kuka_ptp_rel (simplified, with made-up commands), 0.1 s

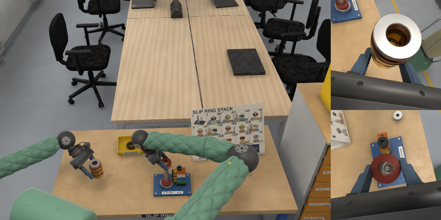R joints 98 49 -109 112 -104 106 154, 716 -328 187, -2 -55 -84, -100 3 0, 56. L joints 74 42 -77 109 116 -72 119, 660 14 214, -37 -59 -72, -85 53 0, 56. Torso joints 694. Base. Camera -398 -306 1490, 76 -2 -65, -5 -100 -3

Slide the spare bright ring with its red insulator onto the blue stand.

R: PTP_REL {A1 -0.17, A2 -0.02, A3 -0.05, A4 -0.04, A5 -0.15, A6 -0.12, A7 0.05}
R: GRIP(45.9)
L: GRIP(42.0)
